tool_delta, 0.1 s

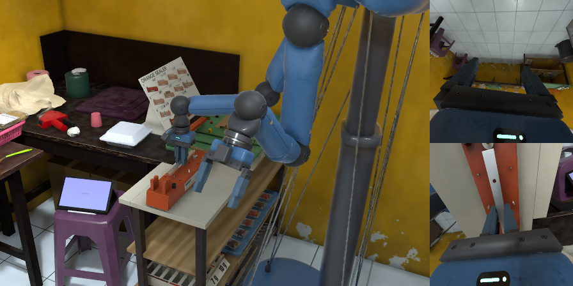R -112 826 1496, 0 100 1, -91 -1 41, 15. L 12 578 883, -35 83 -44, 78 0 -62, 94. Base. Camera 932, 1 45 89, 100 -2 0

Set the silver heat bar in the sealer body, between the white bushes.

R501499506500501500485 L500500499 B500500500
